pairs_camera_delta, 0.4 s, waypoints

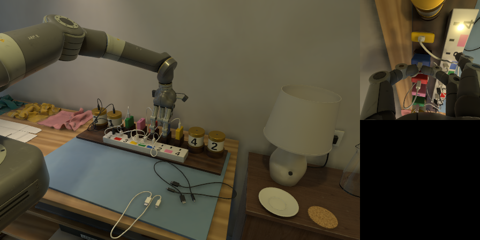R -64 4 1067, -1 83 56, -34 53 -78, 5, tips 0 -17 159, 30 94 176, 0 12 160, -30 94 176. Base. Camera 627, 4 -89 -45

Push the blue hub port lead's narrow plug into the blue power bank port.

position x=+0 y=+11 z=+5 rotation rx=-0.6 ry=-0.2 rz=+0.3 grip=-5 thumb thumb_x=+0 thumb_y=+22 thumb_z=-15 index index_x=+0 index_y=+3 index_z=-1 middle middle_x=+0 middle_y=-33 middle_z=-24 ring ring_x=+0 ring_y=+3 ring_z=-1
